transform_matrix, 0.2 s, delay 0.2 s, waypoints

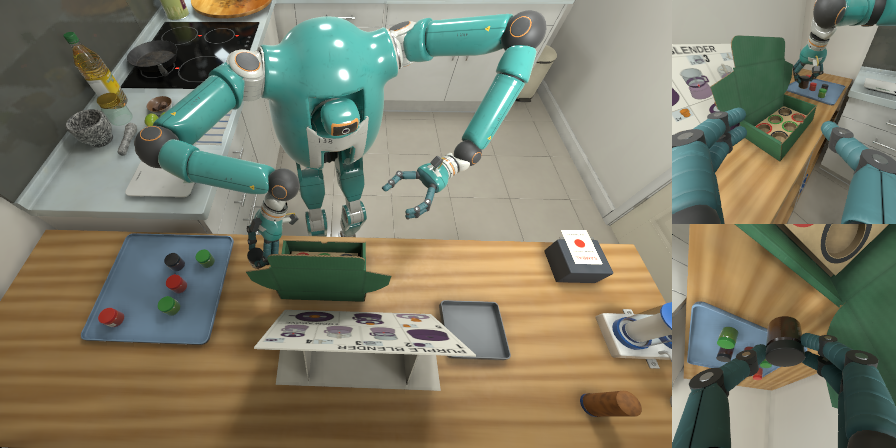R 462 -307 156, 18 -47 -86, 93 38 -1, 35, tips 0 -26 145, 12 26 146, -12 26 146. L 429 95 219, 30 -93 -21, -95 -30 1, 84, tips 0 51 145, 12 -50 146, -12 -50 147. Base. Camera 872 -180 882, -52 12 -85, 24 97 -1
right matrix: -0.331 0.926 0.182 0.462 0.798 0.377 -0.470 -0.307 -0.504 -0.011 -0.864 0.156; gripper: 0.035; thumb: 0.000 -0.026 0.145; index: 0.012 0.026 0.146; middle: -0.012 0.026 0.146
left matrix: 0.069 -0.953 0.296 0.429 -0.201 -0.304 -0.931 0.095 0.977 0.005 -0.212 0.219; gripper: 0.084; thumb: 0.000 0.051 0.145; index: 0.012 -0.050 0.146; middle: -0.012 -0.050 0.147
base: 0.000 0.000 0.000

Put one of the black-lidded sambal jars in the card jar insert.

right matrix: -0.460 0.849 0.258 0.494 0.729 0.527 -0.436 -0.220 -0.506 -0.012 -0.862 0.136; gripper: 0.020; thumb: 0.000 -0.011 0.140; index: 0.012 0.014 0.143; middle: -0.012 0.014 0.143
left matrix: 0.070 -0.953 0.296 0.429 -0.200 -0.304 -0.932 0.095 0.977 0.006 -0.212 0.219
